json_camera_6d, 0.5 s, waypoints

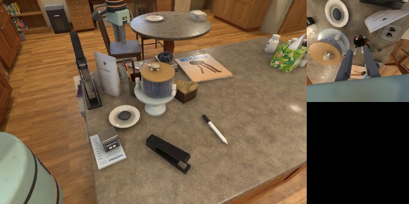R -126 -231 677, 2 74 68, -68 -49 55, 25. Camera 1478, -1 -74 -67
{"arm": {"position": [-0.126, -0.231, 0.677], "rotation": [-0.734, 0.471, -0.490, -0.679, -0.486, 0.550], "gripper": 0.025}}

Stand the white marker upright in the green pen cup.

{"arm": {"position": [0.054, -0.203, 0.645], "rotation": [-0.995, 0.092, -0.030, -0.085, -0.676, 0.732], "gripper": 0.025}}
